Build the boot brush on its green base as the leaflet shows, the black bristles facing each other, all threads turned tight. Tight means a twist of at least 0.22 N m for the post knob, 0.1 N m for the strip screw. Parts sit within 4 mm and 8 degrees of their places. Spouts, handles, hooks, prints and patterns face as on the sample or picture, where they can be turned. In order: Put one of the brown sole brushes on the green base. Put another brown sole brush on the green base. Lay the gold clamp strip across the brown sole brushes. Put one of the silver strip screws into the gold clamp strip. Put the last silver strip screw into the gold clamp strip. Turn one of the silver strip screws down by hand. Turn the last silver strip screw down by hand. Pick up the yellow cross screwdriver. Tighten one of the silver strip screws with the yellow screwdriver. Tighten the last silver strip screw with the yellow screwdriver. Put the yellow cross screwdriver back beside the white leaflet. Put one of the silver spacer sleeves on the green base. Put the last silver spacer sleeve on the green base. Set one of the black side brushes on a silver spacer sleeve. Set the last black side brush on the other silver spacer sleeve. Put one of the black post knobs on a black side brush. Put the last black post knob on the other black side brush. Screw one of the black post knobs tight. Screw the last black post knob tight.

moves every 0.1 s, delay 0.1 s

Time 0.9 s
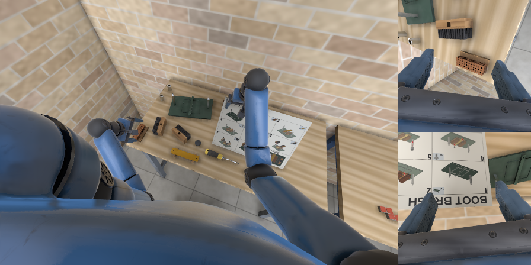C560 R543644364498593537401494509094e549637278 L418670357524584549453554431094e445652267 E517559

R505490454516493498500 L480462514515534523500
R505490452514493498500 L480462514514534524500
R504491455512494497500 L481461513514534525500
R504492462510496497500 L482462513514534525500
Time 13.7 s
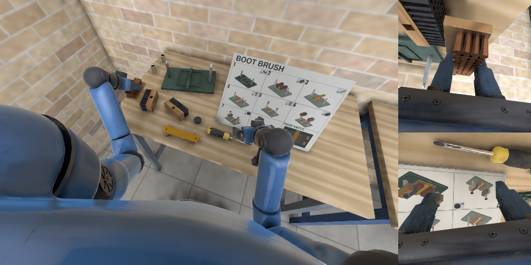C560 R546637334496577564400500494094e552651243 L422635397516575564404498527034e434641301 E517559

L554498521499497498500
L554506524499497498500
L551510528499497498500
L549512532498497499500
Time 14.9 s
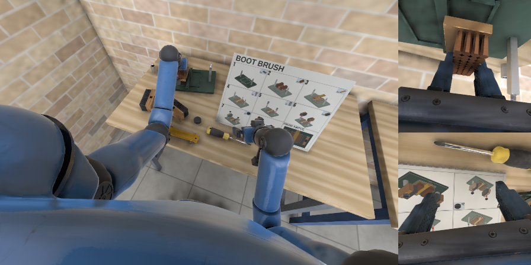C560 R546637334496577564400500494094e552651243 L475642432509576564401500514034e459627322 E517559

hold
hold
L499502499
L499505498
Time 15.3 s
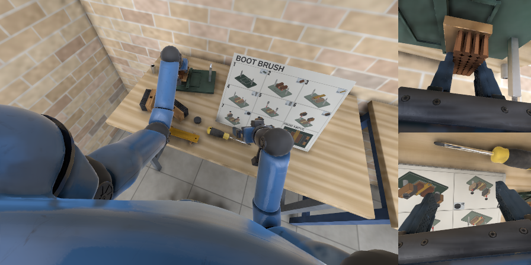C560 R546637334496577564400500494094e552651243 L475642432508576564401500513034e459627322 E517559

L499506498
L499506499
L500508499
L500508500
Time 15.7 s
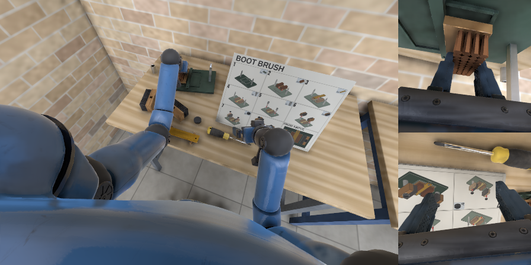C560 R546637334496577564400500494094e552651243 L474646432508576564401500513034e459629320 E517559

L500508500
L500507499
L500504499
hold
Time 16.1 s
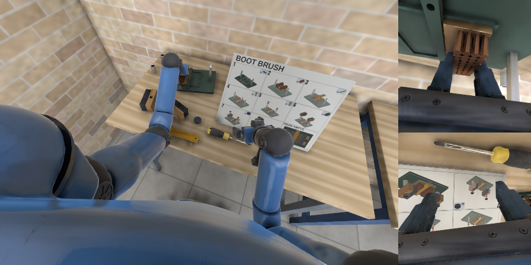C560 R546637334496577564400500494094e552651243 L474649432508576564401500513034e458629319 E517559

hold
L500500500500500500512
hold
hold
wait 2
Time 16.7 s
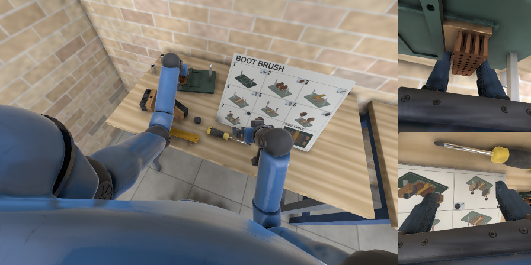C560 R546637334496577564400500494094e552651243 L474649432508576564401500513046e458629319 E517559

hold
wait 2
L499491497
L499482494
L499479492
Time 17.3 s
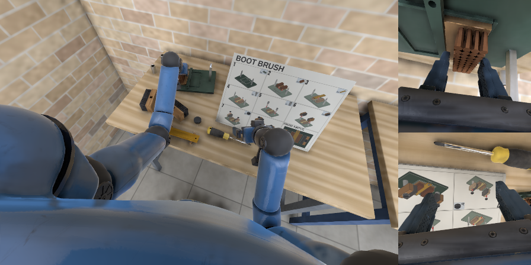C560 R546637334496577564400500494094e552651243 L474645431508576564401500513046e458629319 E517559

L499479492500502500500
L499476490499509502500
L499472488498517504500
L499465485497525505500
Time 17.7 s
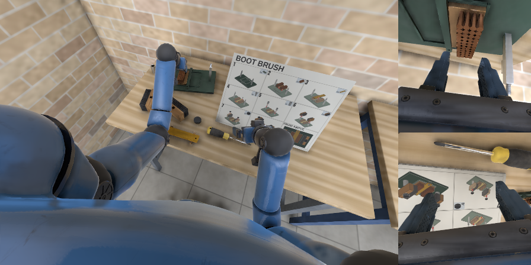C560 R546637334496577564400500494094e552651243 L474634426515578561404497527046e457628321 E517559

L499460482498531506500
L499463483500531505500
L499471487501527504500
L500481492501520502500
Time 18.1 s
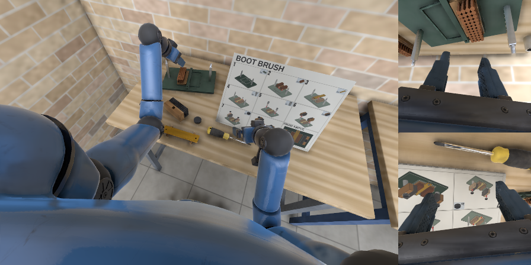C560 R546637334496577564400500494094e552651243 L473618419533580550425490566046e452622328 E517559

L501490495501513501500
L500496498500506500500
L500499499500502500500
L500500500
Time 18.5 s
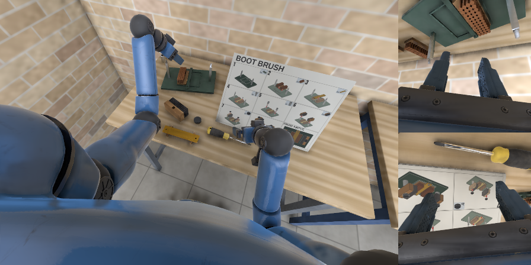C560 R546637334496577564400500494094e552651243 L473616418539580546434489574046e450620329 E517559

hold
B500501499
B501506493
B502515481
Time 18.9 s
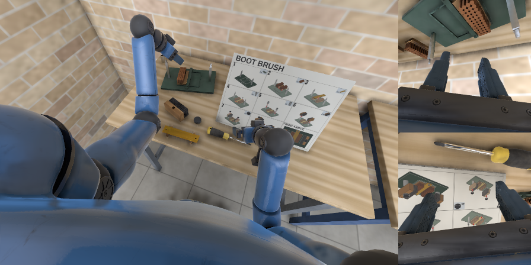C560 R546637334496577564400500494094e552651243 L473616418539580546434489574046e450620329 E517559

B503526468
B504536456
B506545446
B507551438
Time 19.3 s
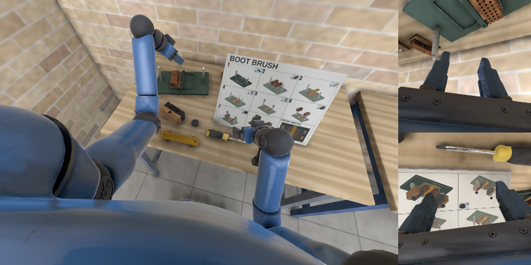C559 R546637334496577564400500494094e553651244 L473616418539580547434489574046e450620328 E517559

B508555432
B509557428
B510557427
B509556428
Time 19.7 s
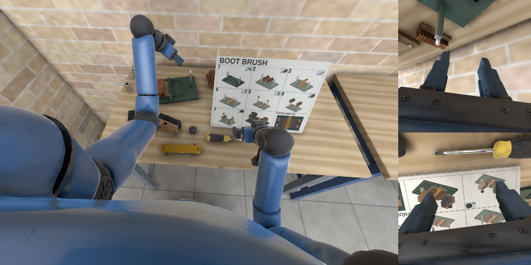C560 R546637334496577564400500494094e555651244 L473616418539580546434489574046e450620327 E517559

B508553433
B507548440
B506540450
B504531460
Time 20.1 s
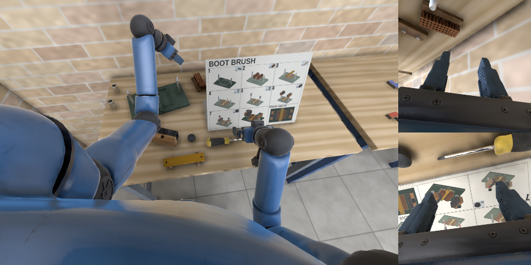C560 R546637334496577564400500494094e553651243 L474616418539580546434489574046e451620329 E517559

B502522472
B501511485
hold
hold
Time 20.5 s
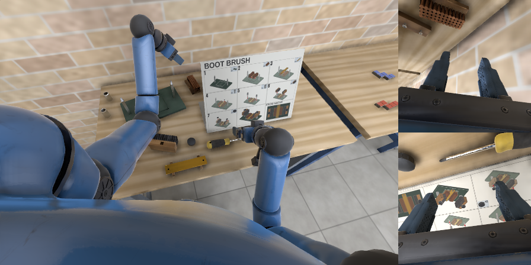C560 R546637334496577564400500494094e553651243 L474616418539580546434489574046e451620329 E517559

hold
hold
hold
hold
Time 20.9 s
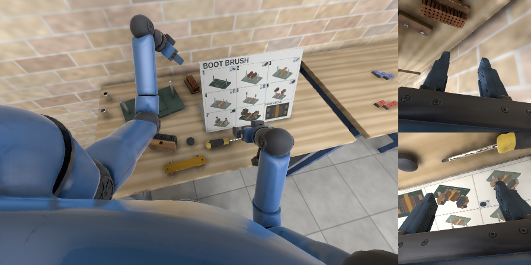C560 R546637334496577564400500494094e552651243 L473616418539580546434489574046e450620329 E517559

hold
hold
hold
L501501500496496499516
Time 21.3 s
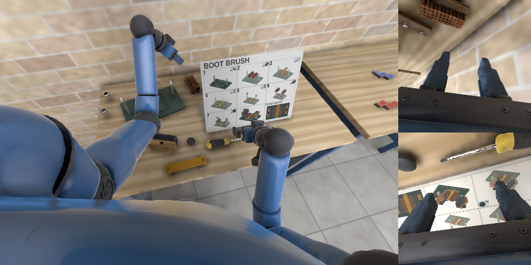C560 R546637334496577564400500494094e552651243 L473616418539580546434489574046e450620329 E517559

L502503500492491499500
L506507500487484498500
L511511500482478498500
L515514499479474499500
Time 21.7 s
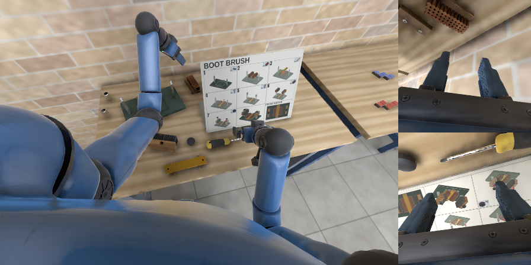C560 R546637334496577564400500494094e552651243 L476619418531587538418504557062e454616332 E517559

L517515500479470499500
L517517500480468501500
L516518500481468502500
L516519500482468504500
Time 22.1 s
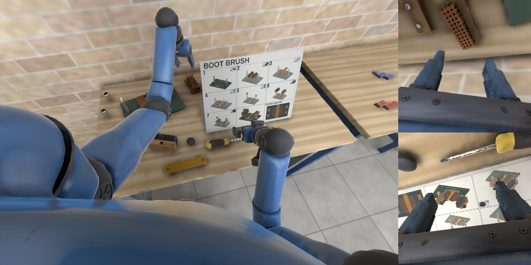C560 R546637334496577564400500494094e552651243 L484627418516597520402514510062e462608337 E517559

L516520499484469505500
L513519499488472506500
L509516499490477506500
L505512499493484504500
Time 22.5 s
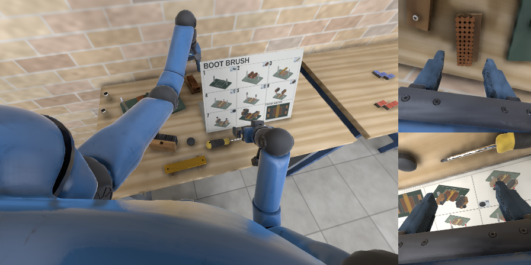C560 R546637334496577564400500494094e552651243 L489636418502600503406503466062e469597341 E517559

L501509499497490503500
L500505499499495501500
hold
hold
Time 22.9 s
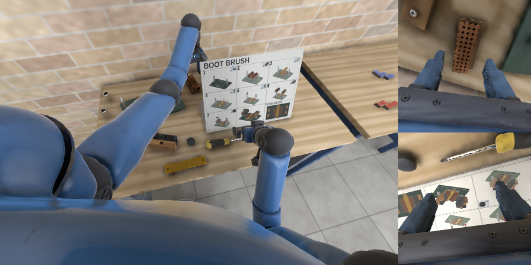C560 R546637334496577564400500494094e552651243 L490638418500600500410500457062e471595342 E517559

hold
L500507501500501500500
L500515501
L500521501500501500500
L500525501
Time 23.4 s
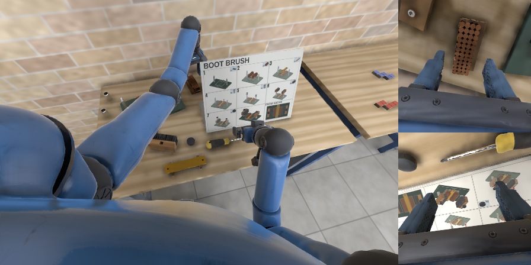C560 R546637334496577564400500494094e552651243 L490643418500600500409500458062e470596341 E517559

L500524500
L500520500
L500515500
L500510499
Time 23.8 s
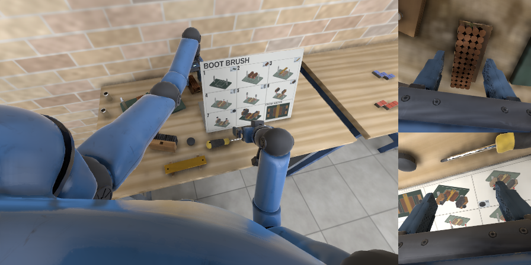C560 R546637334496577564400500494094e552651243 L490652418500600500409500459062e470597341 E517559

hold
L500501500
hold
L500499500500500500460
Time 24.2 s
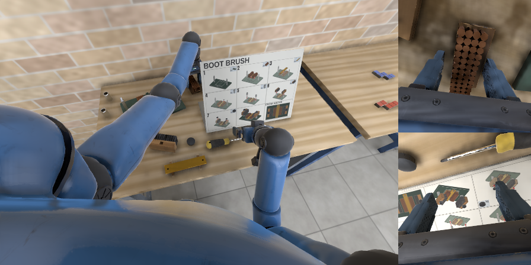C560 R546637334496577564400500494094e552651243 L490655418500600500409500459062e470598341 E517559

L500499500500500500460
L500499500500500500460
L500500500500500500460
L500500500500500500460
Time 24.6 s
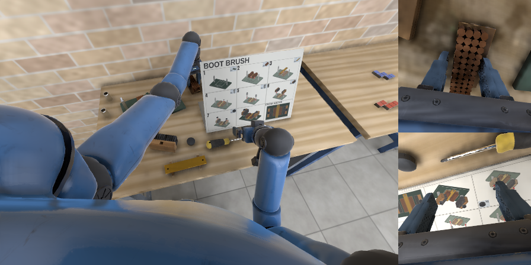C560 R546637334496577564400500494094e552651243 L490654418500600500409500459043e470597341 E517559

L500500499500500500490
L500500499500500500490
L500500500500500500490
hold
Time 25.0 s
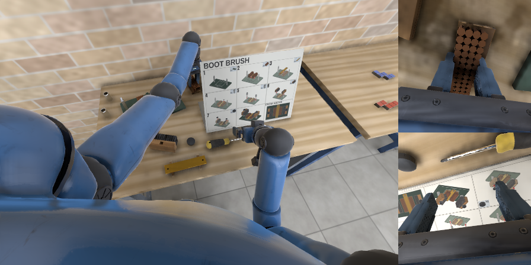C560 R546637334496577564400500494094e552651243 L490654418500600500409500459034e470598341 E517559

hold
hold
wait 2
L500492500
L500484500
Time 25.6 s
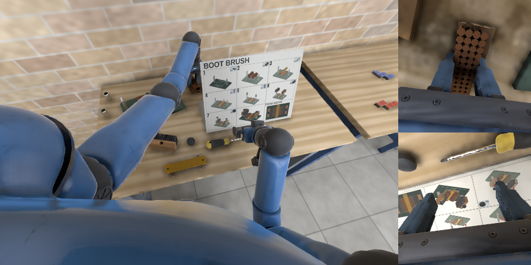C560 R546637334496577564400500494094e552651243 L490653418500600500409500459034e470597341 E517559

L499480500502502500500
L498478500505504499500
L493472502510508499500
L486466503515512499500
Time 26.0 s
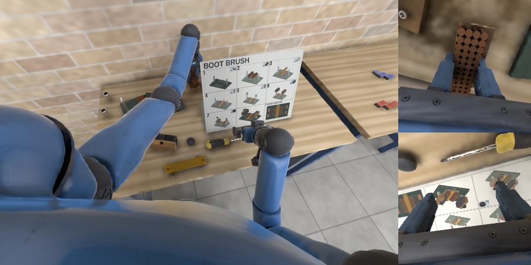C560 R546637334496577564400500494094e552651243 L488643419501600509406504465034e469603338 E517559

L481462503519515500500
L478460504522517502500
L477461504523517504500
L477463504523516504500
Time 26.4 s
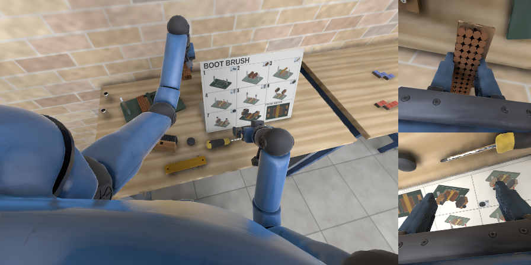C560 R546637334496577564400500494094e552651243 L479626420505592539401509492034e464615331 E517559

L481469503521514505500
L485476503517512505500
L490484502512508504500
L495491501508505503500
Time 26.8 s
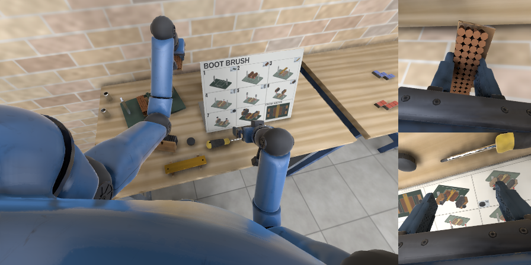C560 R546637334496577564400500494094e552651243 L472615421508579561401502512034e459622327 E517559

hold
L500499500501500500500
L500500500501500500500
hold
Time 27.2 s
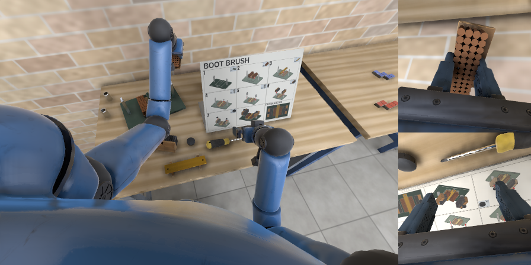C560 R546637334496577564400500494094e552651243 L472614422509577564401500514034e459623326 E517559

hold
hold
R500497500 L500496500
R500492500e500492500 L500491500e500492501
R500486500e500485498 L500486500e500486499
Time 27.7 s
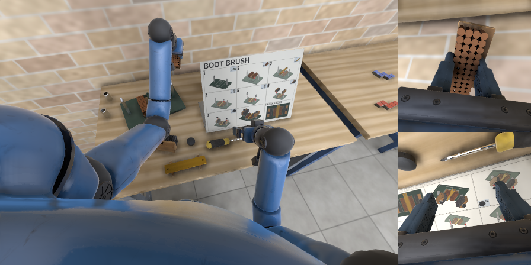C560 R546637334496577564400500494094e552651243 L472614422509577564401500514034e459623326 E517559

R500482499e500481498 L500482499e500481499
R500478499e500480501 L500478498e500480501
R500474499e500479505 L500473499e500477503
R500477500e500480503 L500476500e500478502
